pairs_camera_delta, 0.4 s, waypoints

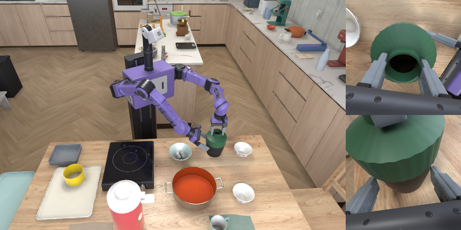R 224 183 1523, 83 51 24, -15 61 -78, 94. L 277 110 1456, 0 79 61, -100 -1 1, 57. Base. Camera 1158, 1 -79 -62

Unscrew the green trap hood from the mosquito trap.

R: position x=+4 y=+2 z=-1 rotation rx=+0.1 ry=+0.4 rz=+0.2 | L: position x=-3 y=+7 z=+3 rotation rx=+0.8 ry=-45.6 rz=-34.3 grip=-10 | base forward=+0 left=+0 turn_left=+0.0
